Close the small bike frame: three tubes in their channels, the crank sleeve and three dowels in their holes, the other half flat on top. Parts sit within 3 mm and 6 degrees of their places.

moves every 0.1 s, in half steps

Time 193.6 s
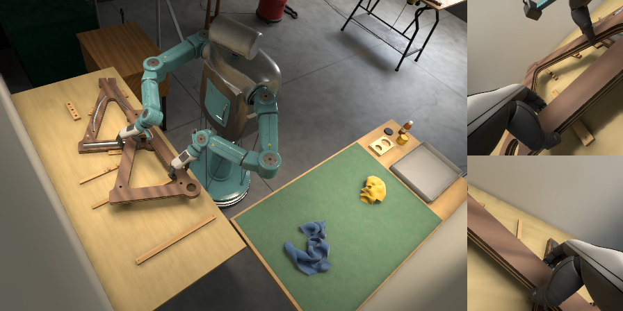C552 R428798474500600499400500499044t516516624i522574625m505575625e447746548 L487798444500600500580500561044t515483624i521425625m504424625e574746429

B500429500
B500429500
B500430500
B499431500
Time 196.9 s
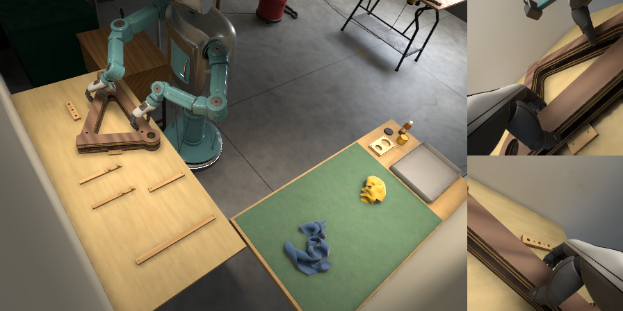C552 R377805542500600499400500499044t516516624i522574625m504575625e397749616 L436805512500600500580500560044t515483624i521425625m504424625e523748498

R501508501 L501510501t502466490i500523494m500513497
R501508501 L501508501
R500508500 L500508500
R500508500 L500508500
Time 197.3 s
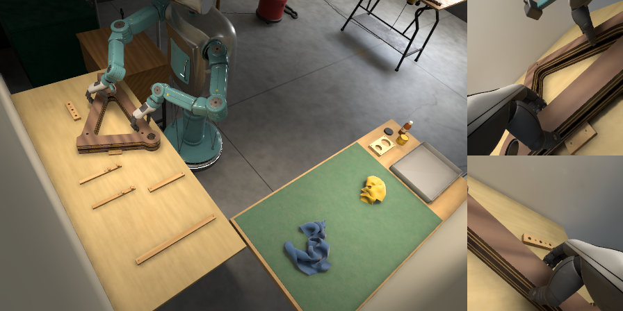C552 R377807542500600499400499499044t516516624i522574625m504575625e397751616 L436807512500600500580500560044t515483624i521425625m503424626e523749498

R501508501 L500510500
R501508501 L501510501
R500508500 L501508501
R500506500 L501508501
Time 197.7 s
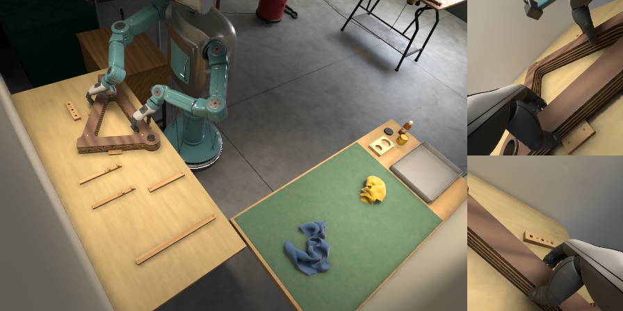C552 R377809542500600499400500499044t516516624i522574625m504575625e398752616 L436809512500600500580500561044t514483624i522425625m503424626e523751499

R500504500 L500506500
Rt503533490i498478494m500486496 Lt503467490i499524493m501514496
Rt502534490m500486498 Lt504466489i499523493m501514496
hold
L501504501
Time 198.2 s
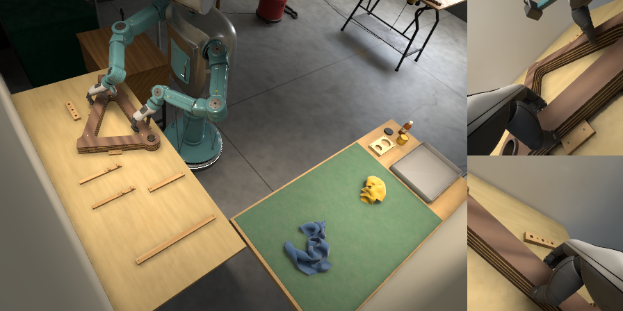C552 R377810542499600498400499499040t515518624i521572625m504573626e398752616 L436810512499600499580501561039t514482624i522428625m504427625e523751499

R501504501
R500496500500500500500 L500498500500500500500
hold
R500498500t503536488i500476492m500485495 Lt504465489i498524493m500515496
hold
R500496500500500500500 L500498500500500500500
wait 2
